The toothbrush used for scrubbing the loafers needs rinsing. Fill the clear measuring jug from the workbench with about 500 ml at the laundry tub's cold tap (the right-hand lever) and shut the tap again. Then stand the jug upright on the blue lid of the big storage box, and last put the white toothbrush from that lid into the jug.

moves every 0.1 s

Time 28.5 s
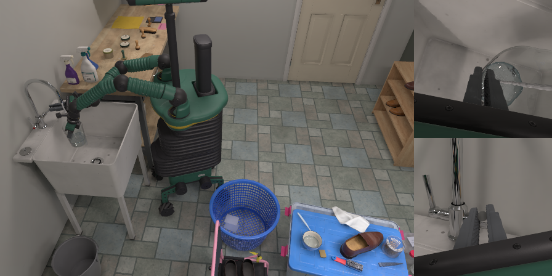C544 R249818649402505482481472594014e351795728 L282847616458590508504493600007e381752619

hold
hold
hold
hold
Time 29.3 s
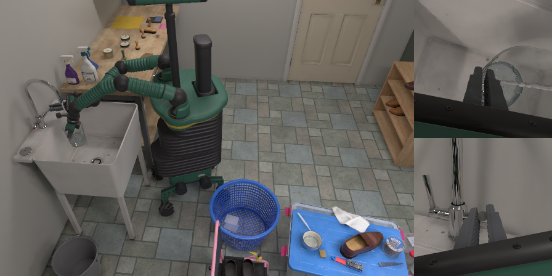C544 R249818649402505482481472594014e351795728 L282847616458590508504493600007e381752619

hold
hold
hold
hold
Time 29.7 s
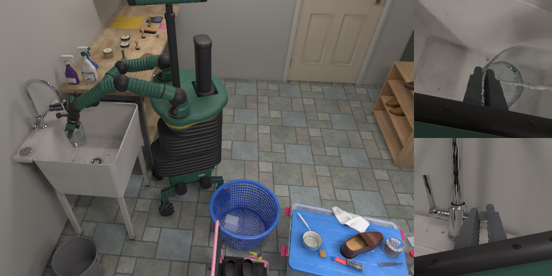C544 R249818649402505482481472594014e351795728 L282847616458590508504493600007e381752619

hold
hold
hold
hold
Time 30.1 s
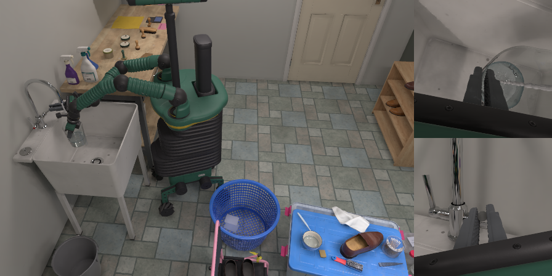C544 R249818649402505482481472594014e351795728 L282847616458590508504493600007e381752619

hold
hold
hold
hold
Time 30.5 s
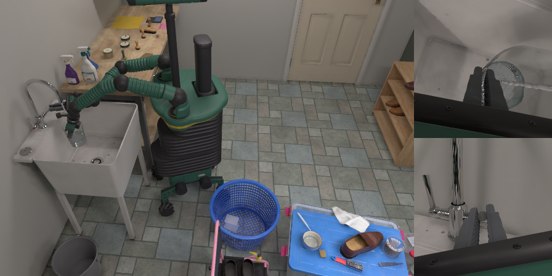C544 R249818649402505482481472594014e351795729 L282847616458590508504493600007e381752619

hold
hold
hold
hold
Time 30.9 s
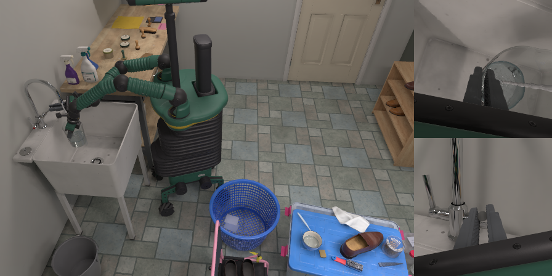C544 R249818649402505482481472594014e351795729 L282847616458590508504493600007e381752619

hold
hold
hold
hold
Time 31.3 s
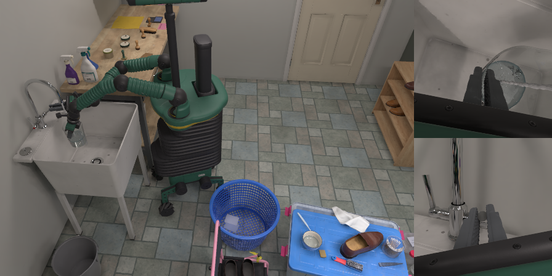C544 R249818649402505482481472594014e351795729 L282847616458590508504493600007e381752619

hold
hold
hold
hold
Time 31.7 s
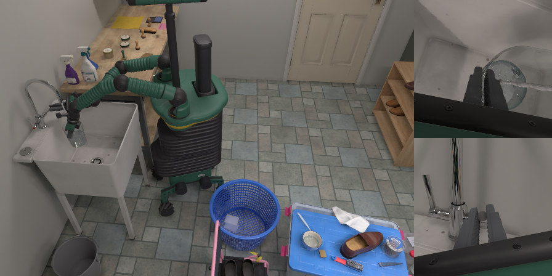C544 R249818649402505482481472594014e351795729 L282847616458590508504493600007e381752619

hold
hold
hold
hold
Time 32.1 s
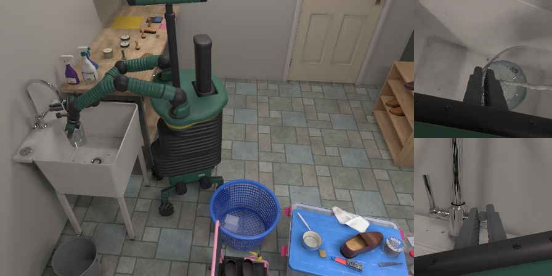C544 R249818649402505482481472594014e351795729 L282847616458590508504493600007e381752619

hold
hold
hold
hold
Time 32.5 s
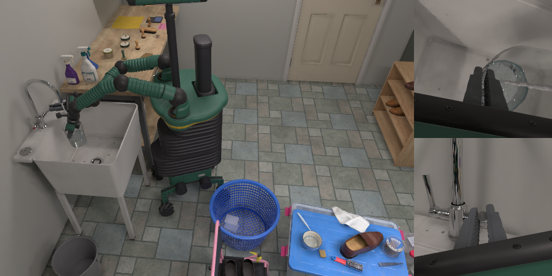C544 R249818649402505482481472594014e351795729 L282847616458590508504493600007e381752620

hold
hold
hold
hold
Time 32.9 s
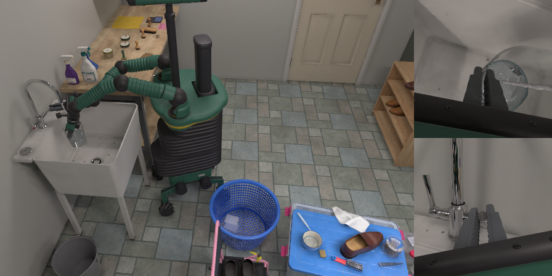C544 R249818649402505482481472594014e351795729 L282847616458590508504493600007e381752620

hold
hold
hold
R496498499500500496500
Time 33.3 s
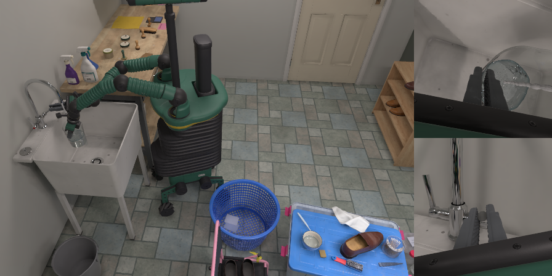C544 R249818649402506482481472594014e351795729 L282847616458590508504493600007e381752620

R493493499497498492500
R490489499495497492500
R488487500495498493504
R488487500494498493500
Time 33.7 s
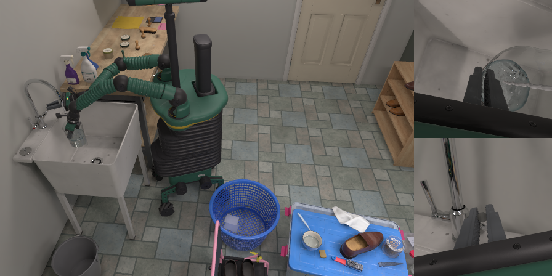C544 R246815649404518477474482595013e351790731 L281847616458591508504493600007e381752620

R487487500493497493500
R487488501493498494500
R487490501493499494500
R487491501492499494500
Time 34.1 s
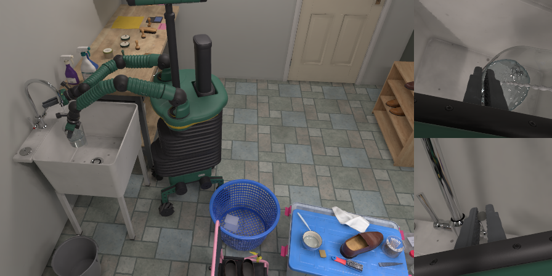C544 R240812649408527473470495595013e350785730 L281847616458590508504493600007e381752620

R486492501492500494500
R486493501492500493500
R486494502491501494500
R486495502491501495500
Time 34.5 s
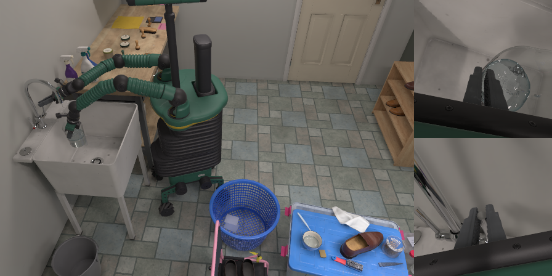C544 R234811650411534470471508595013e350782727 L281847616458591508504493600007e381752620

R487496502491503496500
R491497502493502498500
R494497502495501499519
hold
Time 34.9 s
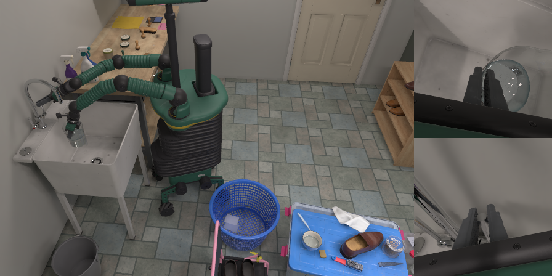C544 R231811651411535469473516595023e350782725 L282847615458590508504493600007e381752620

hold
hold
hold
hold
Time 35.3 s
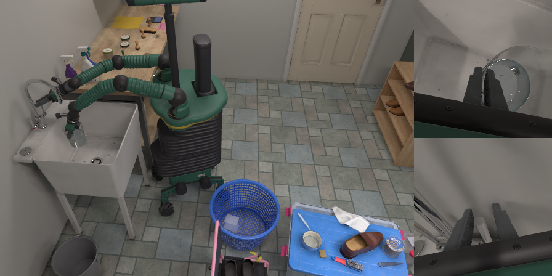C544 R230811651411535469473517595032e349782724 L281847616458591508504493600007e381752620

hold
hold
hold
hold
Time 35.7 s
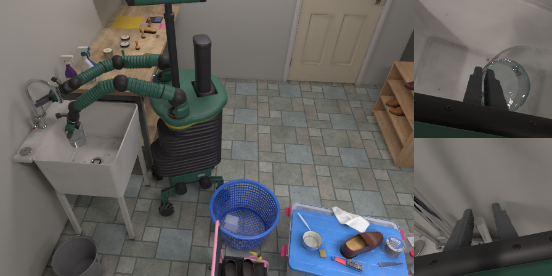C544 R230811651412535469474517595032e350782724 L281847616458591508504493600007e381752620

R504497500
R504496500
hold
hold
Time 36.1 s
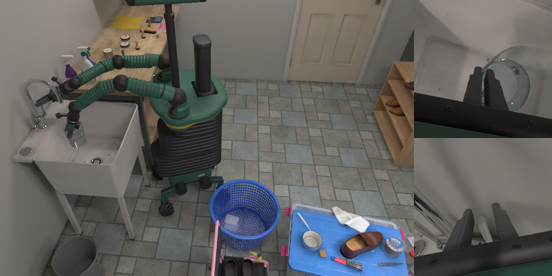C544 R231811651411535469473517595032e350782725 L281847616458591508504493600007e381752620

hold
R512494504500500501503 L510489499
R524490508500500500506 L518481498501499500500
R538484513501499500500e506496537 L528471498501498500500
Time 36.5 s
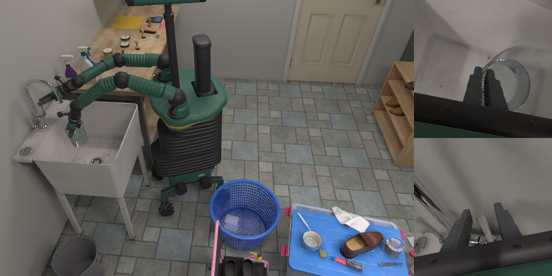C544 R237809653411535469473517595038e350781730 L285843615458590507503494600007e383746620

R548482516502498499500 L535464498
R552484517504495496500 L538462497501498500500
R553489517507491494500 L538462496502498500500
R553494518509489492500 L539464496502498499500
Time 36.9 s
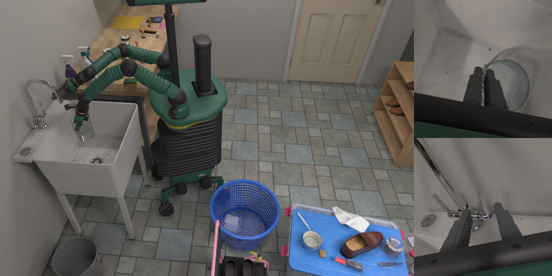C544 R258804660416541464466512593038e356774749 L301829613457590506500493600007e395728620

R553496518510488490500e522467534 L540465495501498499500
R554496518511486489500e525466531 L541467495501498500500
R555496518511486490500 L542468495502498500500
R555496518511486490500 L543470494502498499500
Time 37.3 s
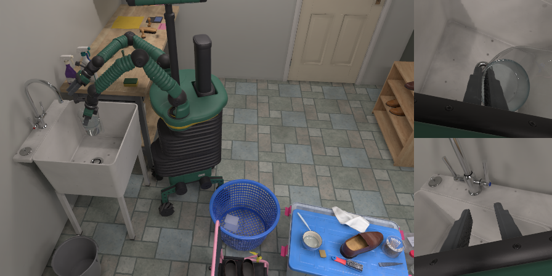C544 R280803668430558457450504587038e366760763 L318816611457590505498493600007e411715620

R555497519511486489500 L544472494501498499500
R555497519511487489500e527480519 L545474493501498500500
R555496519511487490500 L546475493501498500500
R555496519511486490500 L547477493501498499500
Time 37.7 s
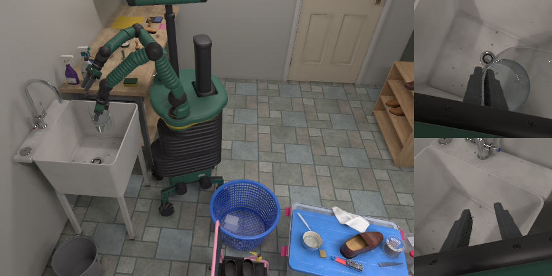C544 R303802677447573456435499576038e379751772 L336806608457590504495494600007e430706621

R555495520511486489500 L547478493502498499500
R555495520511486489500 L546479493502498500500
R553496519510487490500 L544480493501498500500
R544496516508489491500 L537484494501498500500
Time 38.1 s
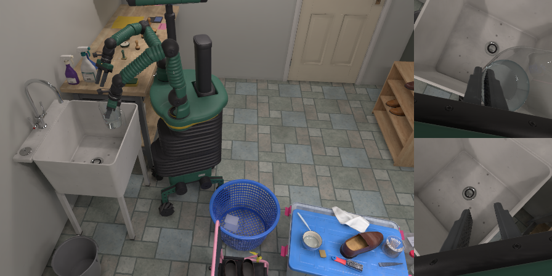C544 R325800686466585460422498562038e389748779 L355799605457590503493493600007e450702622

R533497512506492493500 L527488496
R518498506504495496500 L515492498
hold
L501497499
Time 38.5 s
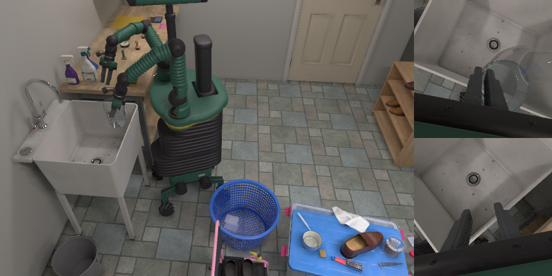C544 R331800688472588462418499558038e391748780 L360797605457590503492493599007e458702623

L501497499502499500500
hold
hold
L502497501
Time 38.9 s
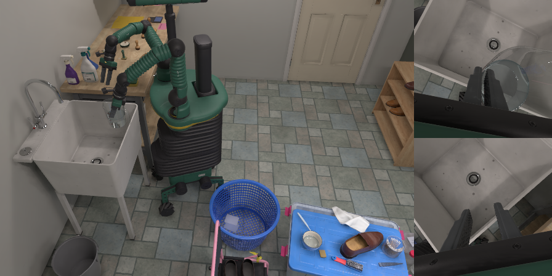C544 R331800688472588462418499558038e391748780 L360797604457590503491493599007e458702623

hold
R501499500
R500499499
hold
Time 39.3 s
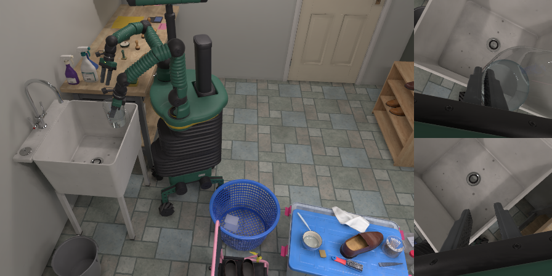C544 R330800688472588462418499557038e391748780 L360797605457590503491493599007e458702623

R501499500
hold
hold
B499500501
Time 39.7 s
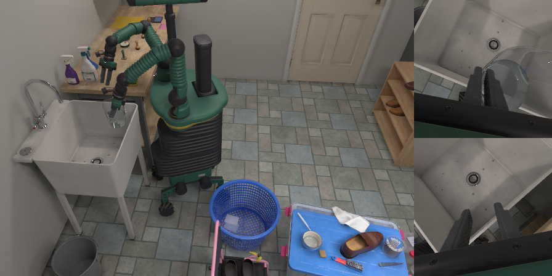C544 R330800688472588462418499557038e391748780 L360797605457590503491493599007e458702623

B494500503
B487501507
R504497500500500500500 B481501511
B475501514
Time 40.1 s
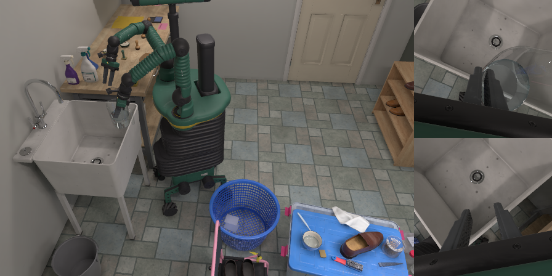C544 R336800686474588461417500555038e393748780 L368797604457590502488493599007e464702624

B468501518
B462502521
B457502524
B452501527
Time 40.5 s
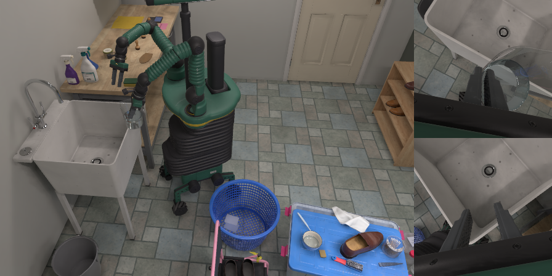C544 R353800682476588459413500550038e403748779 L390797602457590499482493598007e483702628

B447501530
B442502532
B439502534
B436501536
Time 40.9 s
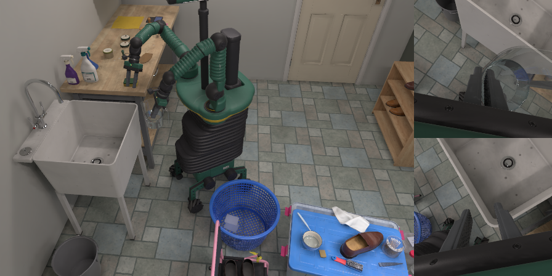C544 R377800678481588457409500541038e417748780 L423797602457590495472492596007e511702638

B433501538
B430502539
B429502540
B428501540
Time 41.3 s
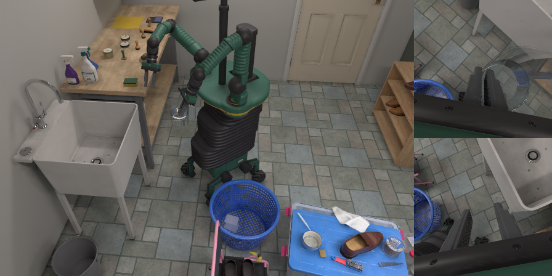C544 R408800677486588455404499529038e434748783 L461797607458590490461492592007e544702653

B428501540
B428501541
B429502540
B431502539
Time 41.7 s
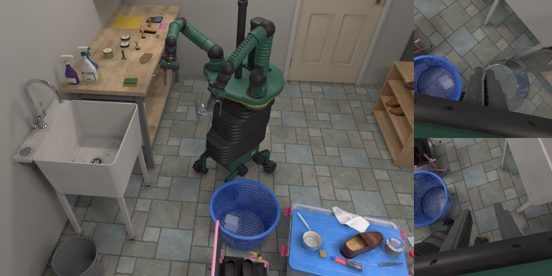C544 R438800680491588454402499517038e451748788 L500797617460590484450492586007e577702672

B433501538
B435501536
B438502534
B442502533
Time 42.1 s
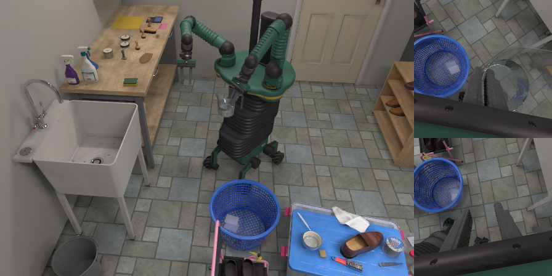C544 R465800686496588453400499506038e466748794 L533797630462590480441492580007e604702694

B447501530
B452501527
B456501525
B462502522
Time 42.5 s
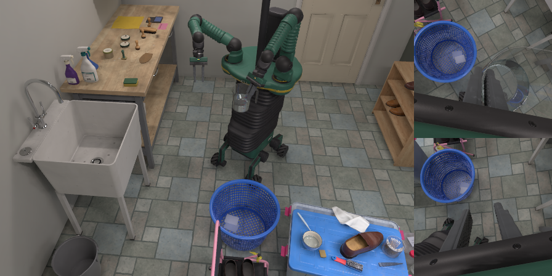C544 R484800692500588453400499498038e477748800 L557797642464590477434492575007e623702712

B468502518
B474501514
B480501511
B487501508
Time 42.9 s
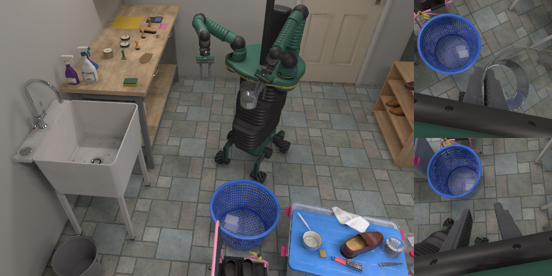C544 R493800695502588453400499494038e483748804 L568797648464590475431493572007e633702722

B493500504
B499501501
B503506501
B505512503
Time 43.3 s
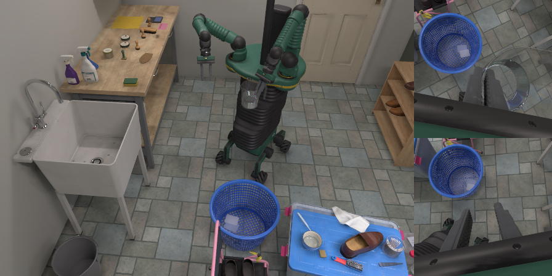C544 R494800694503588453400500493038e484748803 L569797648465590475431493572007e635702723

B507519504
B509525506
B511530508
B514535509
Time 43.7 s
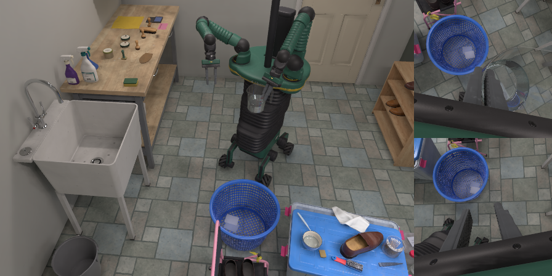C544 R504800681504588453400500491038e489748792 L580797637465590475429493570007e642702715

B516541510
B517546511
B518550513
B519554514
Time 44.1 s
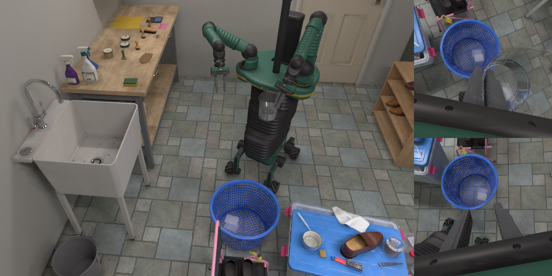C544 R519800660506588453401500488038e500748770 L597797618466590473427493568007e655702699

B521557515
B522560515
B523563516
B524566517
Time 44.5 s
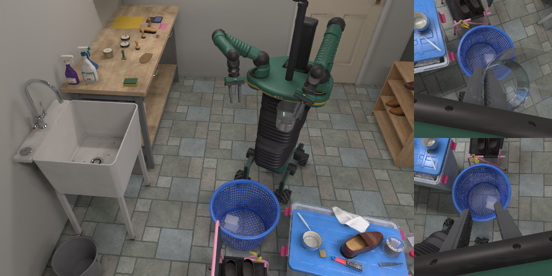C544 R540800632508588453401500483038e516748743 L620797594468590472424493564007e674702678

B524567517
B524568517
B525568517
B525568517
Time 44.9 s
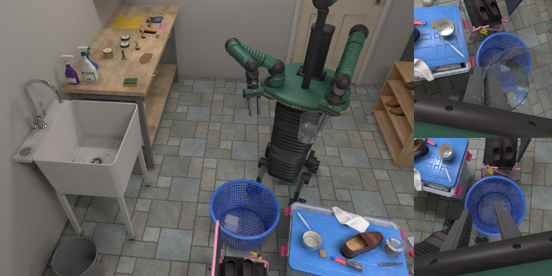C544 R566800603510588454402500478038e535748713 L647797569469590470420493560007e697702656

B524567517
B523565517
B523563516
B522561515
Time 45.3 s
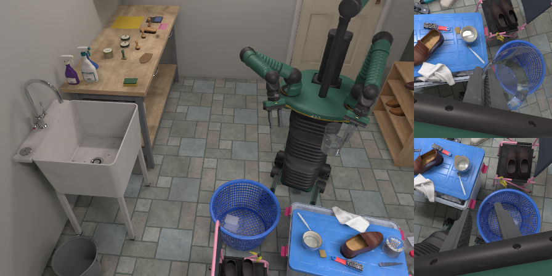C544 R591800577512588455404500473038e556748685 L675797547471590469417493556007e720702636

B521559515
B520555514
B519551513
B517546512
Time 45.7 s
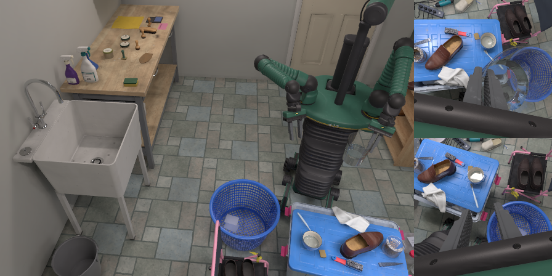C544 R614800555514588455405499469038e574748661 L698797529472590468415492552007e740702620

B515541511
B513536509
B512531508
B510526506
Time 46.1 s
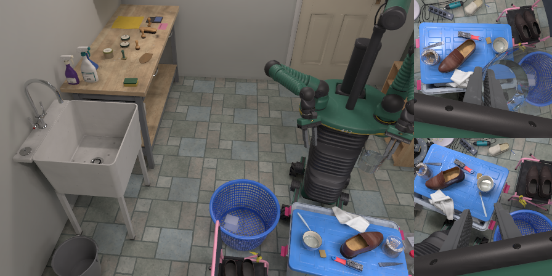C544 R629800543515588456406499466038e587748646 L714797519473590467414492550007e754702610

B507520505
B505514504
B503507502
hold
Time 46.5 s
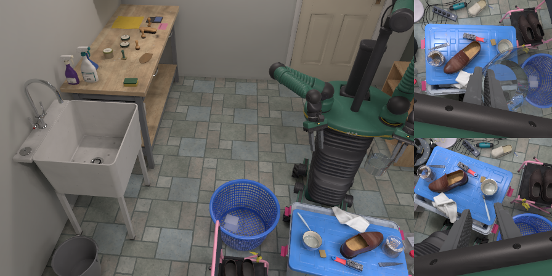C544 R634800538516588456406499466038e592748640 L719797515473590467413492549007e759702606

hold
hold
hold
hold
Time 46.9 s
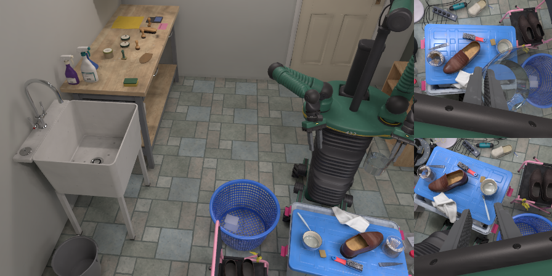C544 R633800539516588456406500466038e592748640 L718797515473590466413493549007e759702606

R502509501 L498508499
R502523501 L494520498
R502537501 L488533495
R502547501 L484542493
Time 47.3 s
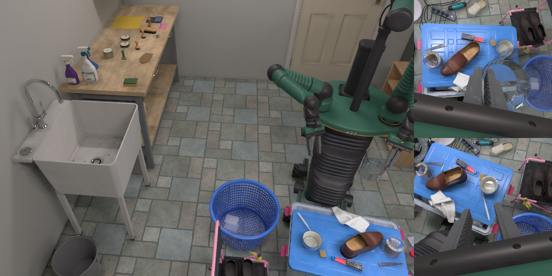C544 R634812539516588456406500465038e591751640 L714808513473590466413493549007e756702599

R502552501 L482548493
R502552501500499500500 L482548494
R503552502e493522491 L484548494
R503552503e493525491 L485548494
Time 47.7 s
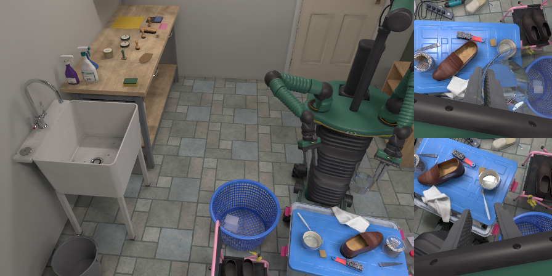C544 R634836539517588456407500464038e588759637 L706831509473590465413493549007e745707580

R503552502e494526489 L484548494
R503552501e494530489 L483548494
R503552501e495534490 L483547493e505537443
R503552502e497536490 L482547493e498542449
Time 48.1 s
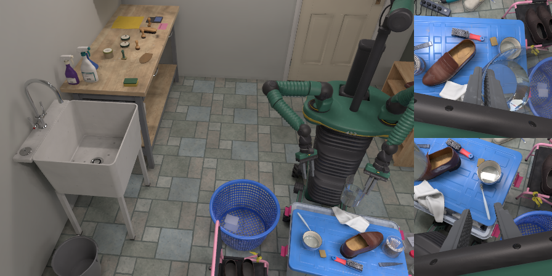C544 R635859539517588456407500464038e585772633 L699853505474590466413493549007e745720556

R502552502499499500500e499538491 L482547494e496546454
R502553502e501540493 L482547494501500501500e496549459
R502553502500500501500e503541493 L483547495e495551465
R502552501e505540493 L485547495e495552471
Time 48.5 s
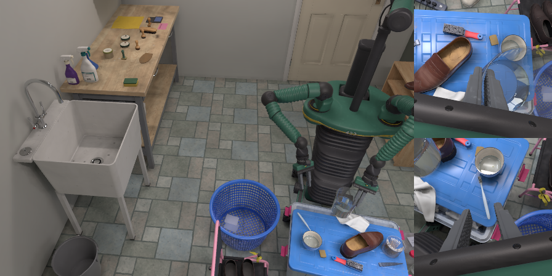C544 R636882539517588456407500463038e585788630 L691875502474590465413494548007e742740538

R502552501e507539494 L488547496e496552476
R502552501e509539495 L491546498e497551480
R502552502e511538496 L494545500e499550484
R502552502500499500500e513536495 L496545501e500550488
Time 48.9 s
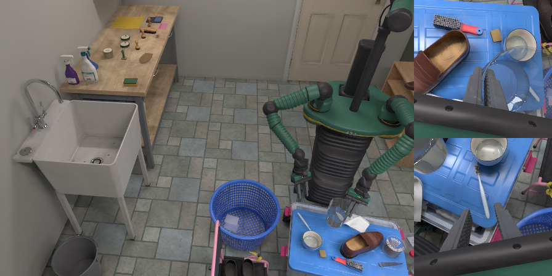C544 R637906539517588457407500463038e589804627 L688896500474590465413494548007e739761530

R502552501 L498544502e501549491
R502551501e509520497 L500542502e502547495
R502541501e514527494 L500534502e502539497
R501529501e512522498 L500524502e502529499
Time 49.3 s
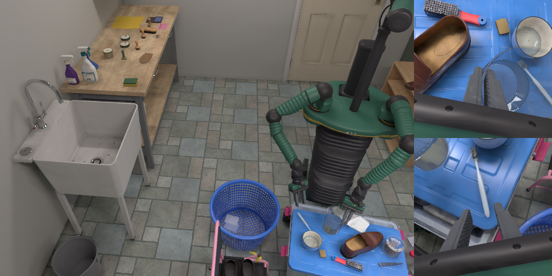C544 R638926539518588457407501462038e595817624 L688914500474590466413493548007e739780527

R500514501e506510499 L500510503e502515500
Re502503499 Le502506500
L500496501
hold
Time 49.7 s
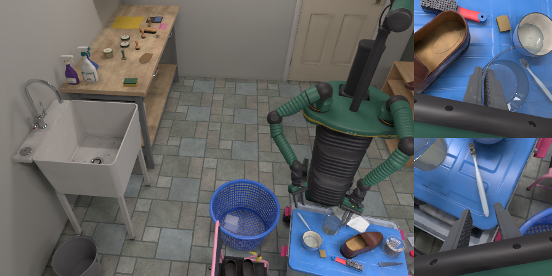C544 R637928539518588457407500462038e597820624 L688916500474590466413493549007e739784527

hold
hold
L500496501
L499496502
